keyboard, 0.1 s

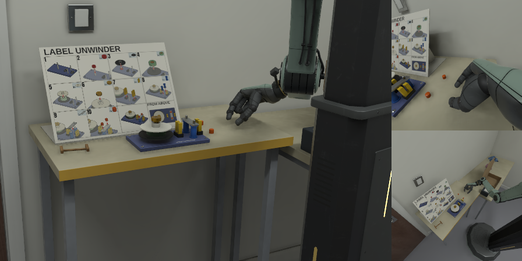R 147 486 1659, -59 74 -32, -51 -4 86, 18, tips 18 29 149, 20 80 150, 8 52 90, -14 49 80. Base. Camera 1372, 1 31 95, 100 -4 0

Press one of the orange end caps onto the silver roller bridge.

> d1 r4 w1 i4 q4 l3 x2 thumb 1 1 0
